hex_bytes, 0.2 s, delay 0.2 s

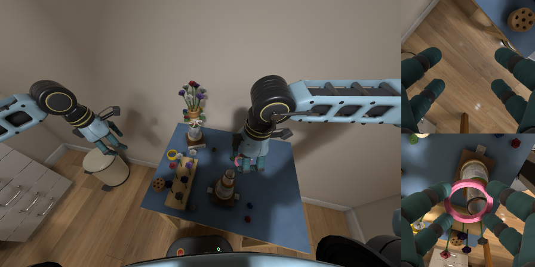R 129 390 215, 1 100 0, 12 0 -99, 32, tips 19 -23 130, 19 25 131, -19 23 130, -19 -24 131. L -296 427 302, 18 98 11, 52 0 -85, 50, tips 19 33 131, 19 -33 131, -19 -33 131, -19 33 131. Base. Camera 648, 0 78 63, 100 0 0

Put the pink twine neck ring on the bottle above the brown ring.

78A8318C280B81484DD848008008008008008008008008008008008008008008008008008008DA800800800800800800800800800800800800800800800
